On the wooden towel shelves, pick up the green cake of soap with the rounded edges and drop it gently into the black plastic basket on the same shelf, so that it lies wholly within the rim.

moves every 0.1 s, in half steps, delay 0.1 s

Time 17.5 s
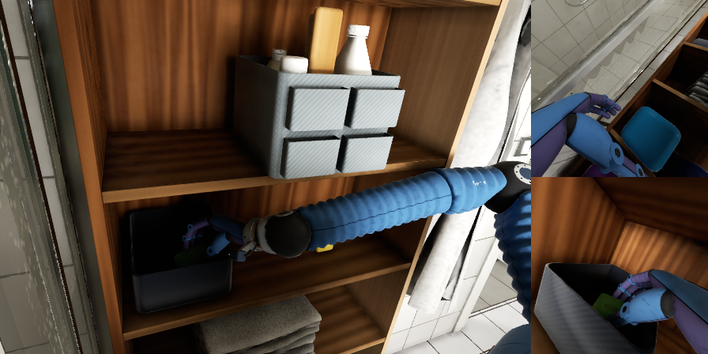C525 R471621393444583502442459570054t515509645i523577642m505578643r490579638e634567400 L485773311510485598596527494116t515527639i523389642m506389642r489388637e530732157

R498512494502494493500e491494496
R499508496501496496500
R501504498501498498500
hold
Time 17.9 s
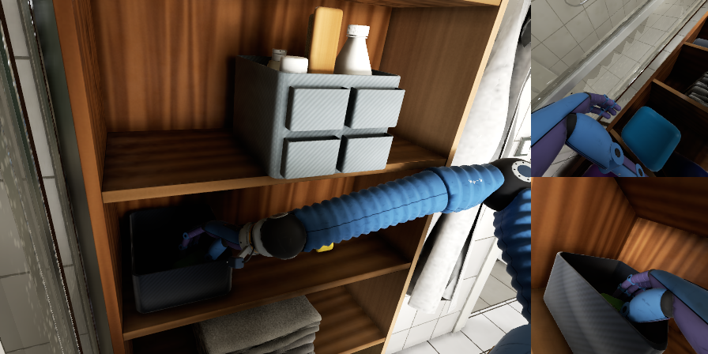C525 R470625392448586501436461566054t515509645i523577642m505578643r490579638e632565399 L485773311510485598596527494116t515527639i523389642m506389642r489388637e530732157

hold
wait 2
Rt501517501i499488498m500493499r500498500
Rt500499500i500500501m500499500r500499500
Ri500501500m500501500r500501500
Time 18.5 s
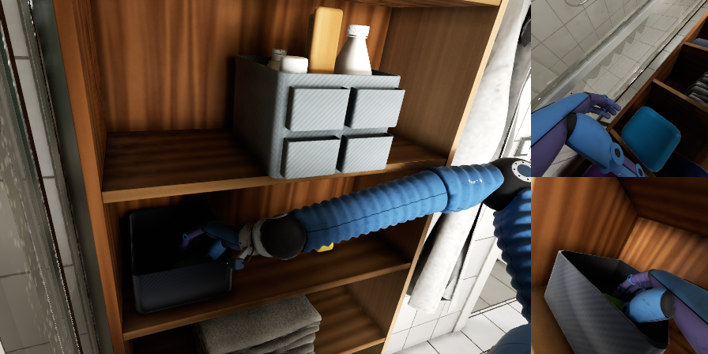C525 R471625392449586501435461566055t515508645i523578643m505578643r490579638e632565399 L485773311510485598596527494116t515527639i523389642m506389642r489388637e530732157

hold
Rt500501500i500501499r500502500
Rm500501500
Rt500496500i500505500m500505500r500505500
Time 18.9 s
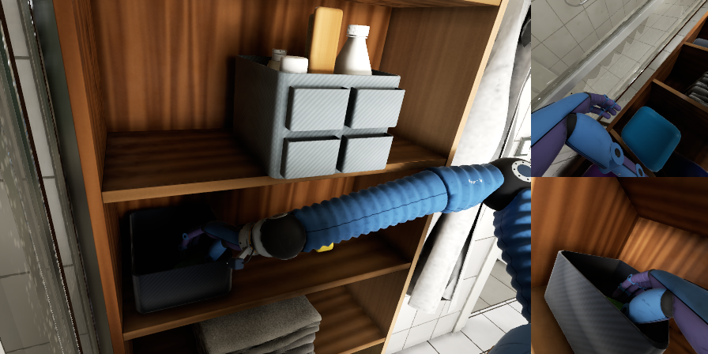C525 R471625392449586501436461566058t515506645i523579642m505579643r490580638e632565399 L485773311510485598596527494116t515527639i523389642m506389642r489388637e530732157

Rt500493498i500506500m500507499r500506500
Rt500493498m500505499
Rt500496498
Rt500498499r499500499
Rm501499500
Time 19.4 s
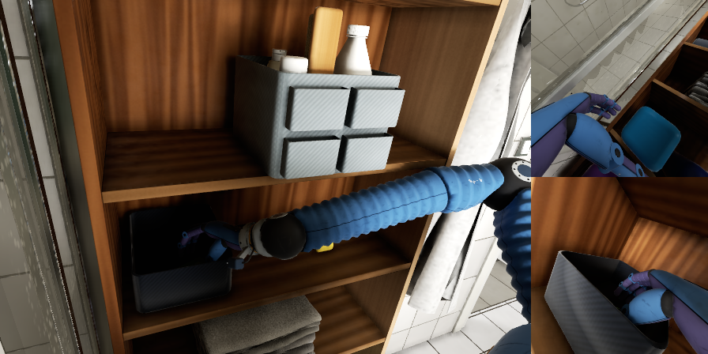C525 R471625392449586501436461566073t515498643i523585642m506586642r489586637e632565399 L485773311510485598596527494116t515527639i523389642m506389642r489388637e530732157

R502494499
R502490499501500502500
R504480501500504506500
R509472504501506510500
R512460507500508516500
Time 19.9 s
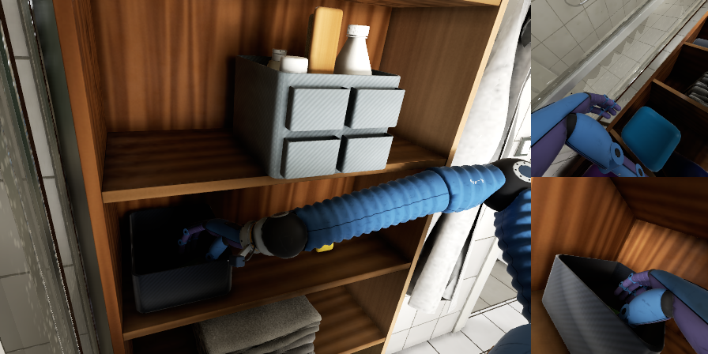C525 R471622392445584503439458567073t515498643i523585642m506585642r489586637e634566399 L485773311510485598596527494116t515527639i523389642m506389642r489388637e530732157

R514452506501512518500
R519442507500514523500
R524432506499516527500e533516507
R532428501497520528500
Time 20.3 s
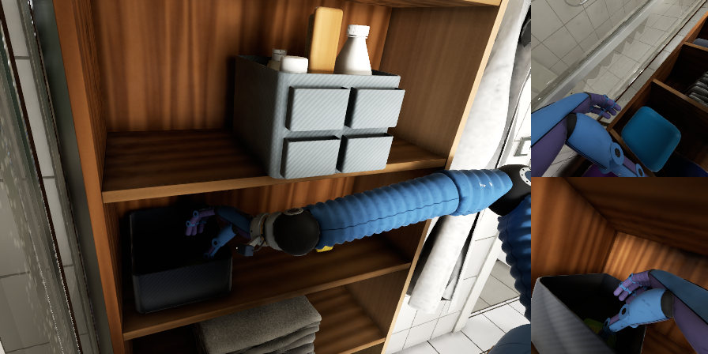C525 R474612394435575508451450571073t515498643i523585642m506585642r489586637e638569401 L485773311510485598596527494116t515527639i523389642m506389642r489388637e530732157

R537426492494522524500
R544440473486522516500
R549454447476518505500e526468476
R553470429473512493500e524454466
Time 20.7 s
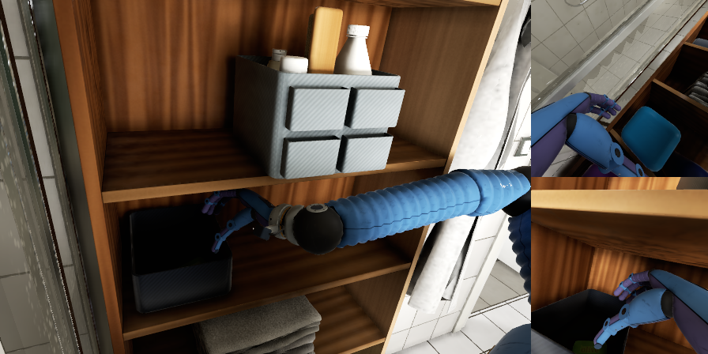C525 R482598391426566513470450582073t515498643i523585642m506585642r489586637e645569400 L485773311510485598596527494116t515527639i523389642m506389642r489388637e530732157

R549484422472506483500e521452465
R545488423471504479500e515456467
R541486426471504479500e512462470
R535478432474502482500e509468473
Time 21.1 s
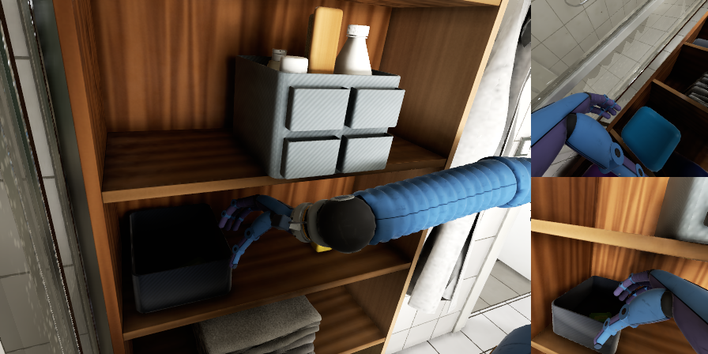C525 R493595373435576500471475592073t515498643i523585642m506585642r489586637e650557392 L485773311510485598596527494116t515527639i523389642m506389642r489388637e530731157

R529476442479502485500
R521480457485502490500
R515484471490502493500
R507490481495500495500
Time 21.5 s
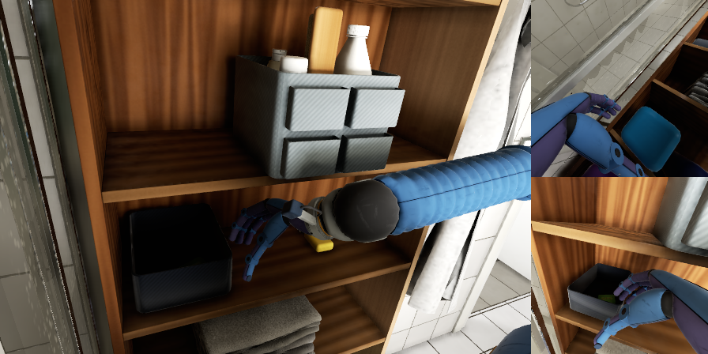C525 R498592363441580492471487595073t515498643i523585642m506585642r489586637e651553388 L485773311510485598596527494116t515527639i523389642m506389642r489388637e530732157

hold
hold
hold
hold
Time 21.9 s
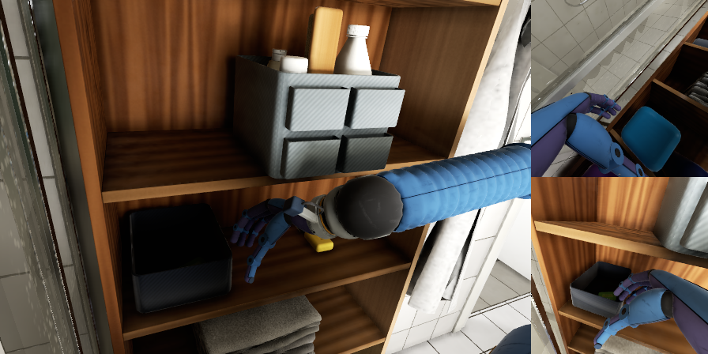C525 R498591362442581491471489595073t515498643i523585642m506585642r489586637e651553388 L485773311510485598596527494116t515527639i523389642m506389642r489388637e530732157

hold
hold
hold
hold
